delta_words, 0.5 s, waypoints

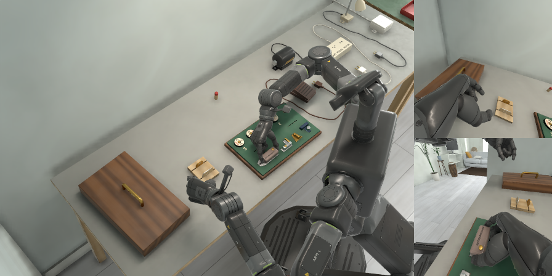R 288 1362 962, 39 82 -42, -75 2 -66, 47, tips 14 5 125, 15 89 126, 7 45 63, -10 43 56, -22 41 51. L 22 1222 752, 15 71 69, 98 0 -21, 24, tips 16 -20 124, 15 -74 125, 6 -43 74, -10 -40 66, -22 -39 60. Base. Camera 1406, 2 80 61, 100 -3 0

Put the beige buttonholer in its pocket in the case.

R down 3 open 10t500491500i500507500m500500502r500499501l500499501 L right 0t500499500i500500500m500500500r500500500l500500500 B500500500
